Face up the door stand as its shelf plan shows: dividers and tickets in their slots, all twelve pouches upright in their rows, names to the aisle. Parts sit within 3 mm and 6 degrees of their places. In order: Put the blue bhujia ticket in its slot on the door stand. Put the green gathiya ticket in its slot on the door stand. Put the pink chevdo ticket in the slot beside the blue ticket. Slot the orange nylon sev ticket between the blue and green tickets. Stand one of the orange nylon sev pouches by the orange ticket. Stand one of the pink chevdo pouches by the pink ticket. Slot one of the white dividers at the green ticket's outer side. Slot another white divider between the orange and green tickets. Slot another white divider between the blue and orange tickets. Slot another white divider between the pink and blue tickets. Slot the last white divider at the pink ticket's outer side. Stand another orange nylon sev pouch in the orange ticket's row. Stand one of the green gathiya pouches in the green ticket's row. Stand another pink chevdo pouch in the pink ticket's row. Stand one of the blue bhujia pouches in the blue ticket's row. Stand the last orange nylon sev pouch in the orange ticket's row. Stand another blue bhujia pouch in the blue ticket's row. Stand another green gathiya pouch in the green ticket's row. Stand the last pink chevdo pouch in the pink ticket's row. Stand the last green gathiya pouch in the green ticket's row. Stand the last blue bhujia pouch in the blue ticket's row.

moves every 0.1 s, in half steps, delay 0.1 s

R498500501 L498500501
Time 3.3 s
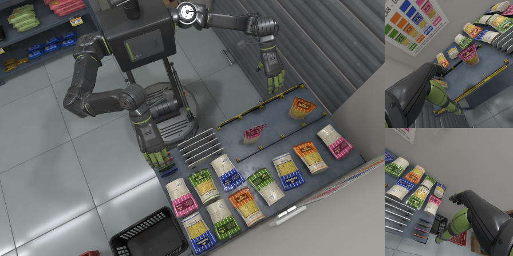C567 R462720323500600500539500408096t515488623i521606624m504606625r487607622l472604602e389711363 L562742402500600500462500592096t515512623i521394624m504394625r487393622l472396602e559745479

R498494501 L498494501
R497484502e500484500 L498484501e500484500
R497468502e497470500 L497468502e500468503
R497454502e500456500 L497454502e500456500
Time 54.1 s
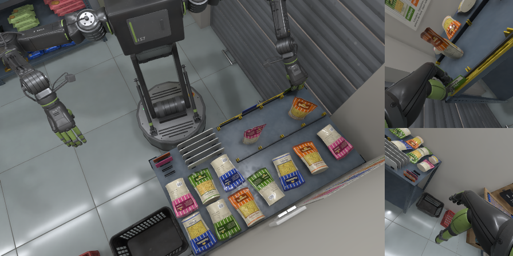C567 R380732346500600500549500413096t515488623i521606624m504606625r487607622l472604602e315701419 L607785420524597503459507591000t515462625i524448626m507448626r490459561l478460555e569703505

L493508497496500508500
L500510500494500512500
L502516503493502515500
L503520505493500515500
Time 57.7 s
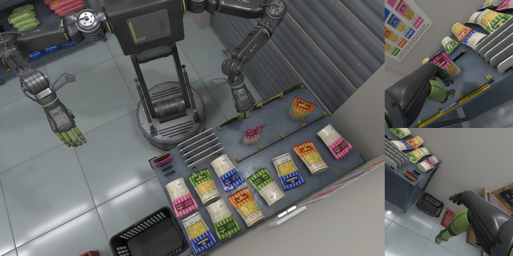C567 R380732346500600500549500413096t515488623i521606624m504606625r487607622l472604602e315701419 L536769377507600497457506590014t515467625i524439626m506439625r490460566l478461559e571712460

L392494436500500503500
L392494436500500503500e434510388
L392496436500500503500e428504397
L389496436e417508402
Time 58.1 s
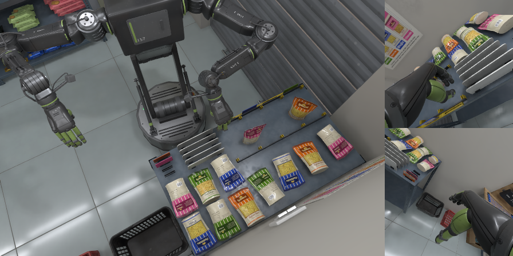C567 R380732346500600500549500413096t515488623i521606624m504606625r487607622l472604602e315701418 L512768363505600497457505590014t515467625i524439626m506439625r490460566l478461559e560716435

L389500436500500503500e408512410
L392504436e402508419
L393504438500500503500e400506431
L393508438e396508441
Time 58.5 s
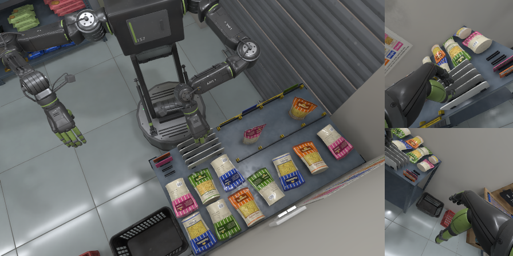C567 R380732346500600500549500413096t515488623i521606624m504606625r487607622l472604602e315701418 L488768348504600498456504590014t515467625i524439626m506439625r490460566l478461559e540717415

L393514438498500504500e386512448
L405524444e393512462
L419532454e401516474
L445542467e429520489
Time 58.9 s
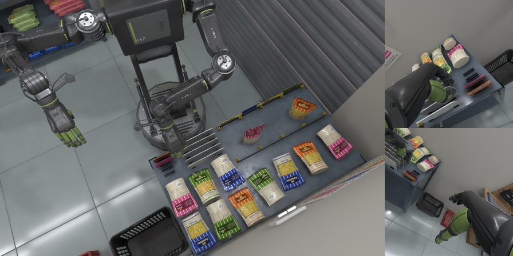C567 R380732345500600500549500413096t515488623i521606624m504606625r487607622l472604602e315701418 L465771335502600498456503590014t515467625i524439626m506439625r490460566l478461559e516719404

L474550484e460524499
L495548496e483524504
L501542502e495522506
L504528502
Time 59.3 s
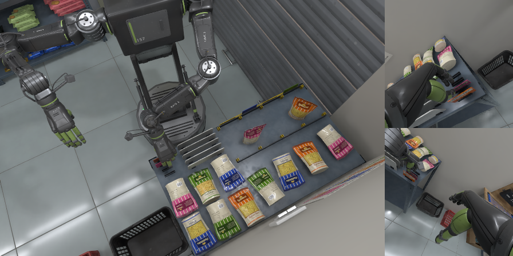C567 R380732346500600500549500413096t515488623i521606624m504606625r487607622l472604602e315701418 L457781330502600498456503590014t515467625i524439626m506439625r490460566l478461559e505724403

L502514503
hold
hold
hold
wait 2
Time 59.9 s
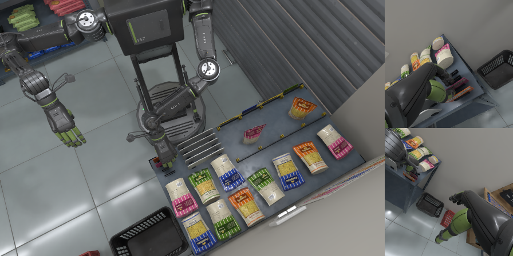C567 R380732346500600500549500413096t515488623i521606624m504606625r487607622l472604602e315701418 L457785330502600497456503590014t515467625i524439626m506439625r490460566l478461559e505726403

hold
L502500503
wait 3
Lt500495500i500506500m500505500
hold
Lt500494500i500507500m500505500
Lt500495500i500507500m500505500
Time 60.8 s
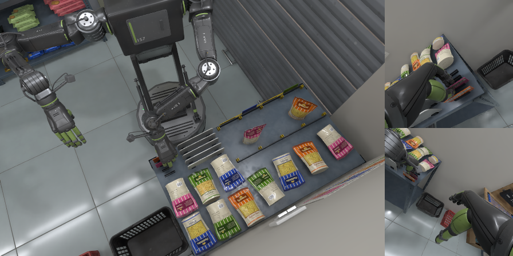C567 R380732346500600500549500413096t515488623i521606624m504606625r487607622l472604602e315701418 L457785330502600497456503590006t515464625i524443626m506443625r490460566l478461559e505726403

Lt500495500m500505500
Lt500497499i499503499m500501499
Lt501495498r500500498l500500498
Lm500500499r500500497
